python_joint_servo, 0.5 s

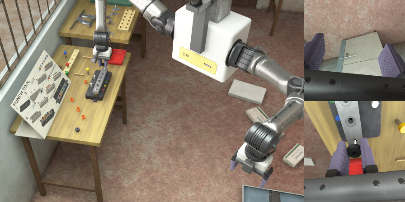R joints -8 119 -57 127 -107 21 5, 188 -538 104, 1 1 -100, 49 -87 0, 22. L joints 123 53 -118 63 108 -98 6, 577 511 436, 0 0 -100, 0 100 0, 94. Torso joints 365. Base. Camera 1327 685 1428, -57 -44 -70, -62 78 2
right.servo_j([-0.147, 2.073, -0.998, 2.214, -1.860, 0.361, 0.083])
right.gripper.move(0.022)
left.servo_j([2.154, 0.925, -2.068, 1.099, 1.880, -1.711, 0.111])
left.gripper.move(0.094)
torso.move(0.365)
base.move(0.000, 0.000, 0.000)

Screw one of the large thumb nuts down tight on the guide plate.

right.servo_j([-0.135, 2.052, -1.040, 2.202, -1.910, 0.352, 0.104])
right.gripper.move(0.000)
